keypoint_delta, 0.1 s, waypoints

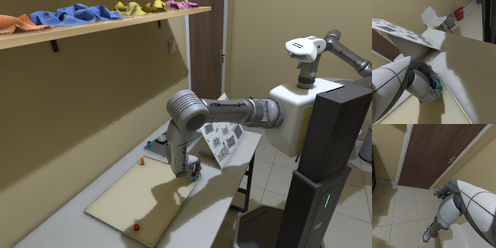R 782 457 1489, 0 100 0, -46 0 89, 104, tips 9 -10 133, 25 112 135, 7 113 135, -11 113 131. L 2 787 857, 0 100 0, -60 0 -80, 20, tips 16 -32 134, 25 -68 135, 7 -69 135, -11 -45 63. Base. Camera 819, -2 49 87, 100 5 0

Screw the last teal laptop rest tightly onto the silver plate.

R500500499500500501500499501 L500485500509500512491500488t500490498i500504499m500505498r500498498 B500500500
